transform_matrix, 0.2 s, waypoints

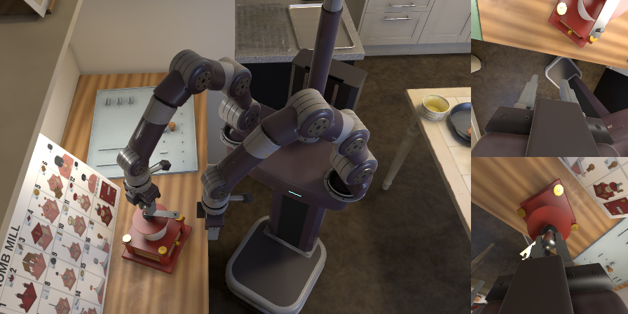R 434 -280 229, 0 0 -100, -8 -100 0, 25. L 394 -72 250, 4 -8 -100, -81 -58 2, 46. Base. Camera 847 290 1292, -53 -33 -78, -54 84 0
right matrix: 0.996 -0.084 -0.003 0.434 -0.084 -0.996 0.005 -0.280 -0.003 -0.004 -1.000 0.229; gripper: 0.025
left matrix: 0.583 -0.811 0.038 0.394 -0.808 -0.584 -0.081 -0.072 0.088 0.017 -0.996 0.250; gripper: 0.046
base: 0.000 0.000 0.000

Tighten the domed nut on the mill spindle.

right matrix: 0.965 0.263 0.006 0.434 0.264 -0.965 -0.003 -0.281 0.005 0.005 -1.000 0.228; gripper: 0.015
left matrix: 0.820 -0.572 0.001 0.376 -0.572 -0.820 -0.007 -0.023 0.005 0.006 -1.000 0.251
